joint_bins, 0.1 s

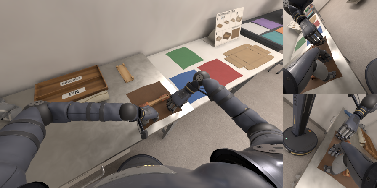R joints 19 49 -25 99 89 -92 -84, 399 -265 884, 0 0 -100, -34 94 0, 44, tips 15 17 124, 21 76 125, 4 76 125, -13 77 122, -28 79 110. L joints 60 20 -98 115 38 -54 34, 340 -91 883, -1 0 -100, -34 94 0, 43, tips 15 -18 124, 21 -76 125, 4 -76 125, -12 -77 122, -28 -79 109. Torso joints 769. Base. Head -9 54. Camera 122 -11 1470, 58 -9 -81, -15 -99 0

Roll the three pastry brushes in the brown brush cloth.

128 128 128 128 128 128 128 117 128 128 128 128 128 128 128 128 128 128 128 128 128 128 128 128 128 128 127 128 129 127 116 128 128 128 128 128 128 128 128 128 128 128 128 128 128 128 128 128 128 128 128 128
